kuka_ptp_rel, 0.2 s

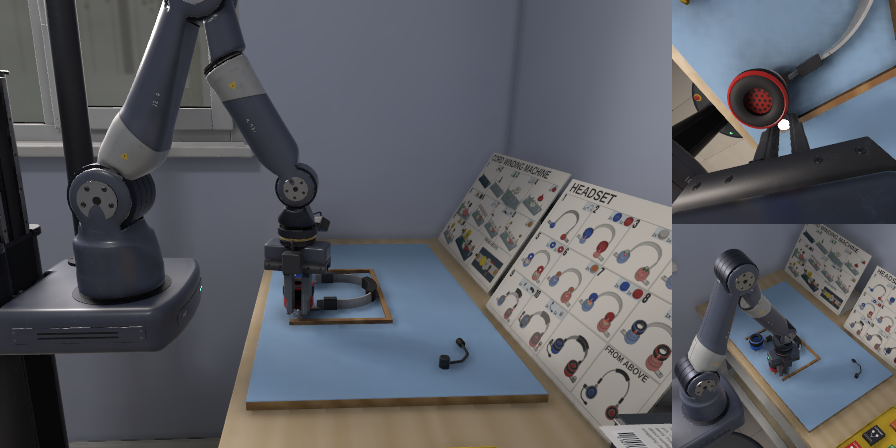R joints 3 33 117 0 31 -79, 375 -19 44, -1 0 -100, 97 -25 -1, 17. Torso joints 494. Base. Camera 396 -834 409, 6 97 -25, 100 -6 1

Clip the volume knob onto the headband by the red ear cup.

PTP_REL {A1 0.04, A2 0.90, A3 0.06, A4 0.00, A5 -0.94, A6 -0.04}
GRIP(7.1)
